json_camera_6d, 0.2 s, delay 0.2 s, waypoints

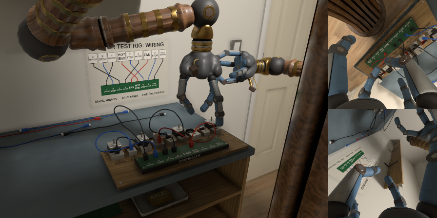R 210 -174 975, -99 5 -14, 1 -93 -37, 23, tips 0 -21 179, 146 0 157, 0 22 179, -143 0 160. L 108 -3 746, -1 93 37, -89 16 -43, 25, tips 0 22 179, 107 0 179, 0 -23 179, -90 0 179. Base. Camera 451, 1 -93 -37
{"right": {"position": [0.210, -0.174, 0.975], "rotation": [0.149, 0.364, -0.919, 0.007, -0.930, -0.367], "gripper": 0.023, "thumb": [0.000, -0.021, 0.179], "index": [0.146, 0.000, 0.157], "middle": [0.000, 0.022, 0.179], "ring": [-0.143, 0.000, 0.160]}, "left": {"position": [0.108, -0.003, 0.746], "rotation": [0.459, 0.337, -0.822, -0.888, 0.164, -0.429], "gripper": 0.025, "thumb": [0.000, 0.022, 0.179], "index": [0.107, 0.000, 0.179], "middle": [0.000, -0.023, 0.179], "ring": [-0.090, 0.000, 0.179]}, "base": [0.000, 0.000, 0.000]}

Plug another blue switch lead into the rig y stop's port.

{"right": {"position": [0.209, -0.173, 0.975], "rotation": [0.147, 0.368, -0.918, 0.012, -0.929, -0.371], "gripper": 0.023, "thumb": [0.000, -0.021, 0.179], "index": [0.146, 0.000, 0.157], "middle": [0.000, 0.022, 0.179], "ring": [-0.147, 0.000, 0.157]}, "left": {"position": [0.028, -0.069, 0.829], "rotation": [0.461, 0.338, -0.820, -0.887, 0.160, -0.433], "gripper": 0.025, "thumb": [0.000, 0.022, 0.178], "index": [0.107, 0.000, 0.179], "middle": [0.000, -0.023, 0.179], "ring": [-0.089, 0.000, 0.179]}, "base": [0.000, 0.000, 0.000]}
